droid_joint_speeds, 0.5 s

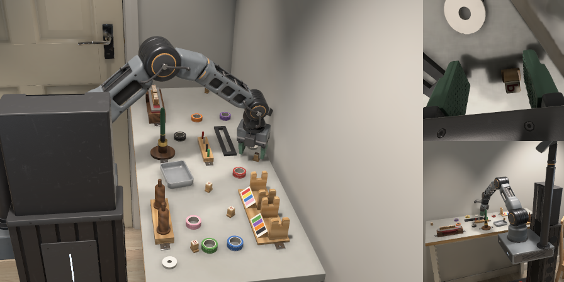R joints 79 43 84 12 46 -59, 192 -539 875, 18 -10 -98, -48 -88 0, 60. Torso joints 462. Base. Camera -1121 -161 1729, 84 -15 -52, -15 -99 5

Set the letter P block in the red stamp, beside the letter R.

[0.00, 0.00, 0.00, 0.00, 0.00, 0.00, 0.86, 0.000, 0.000, 0.000, 0.000]
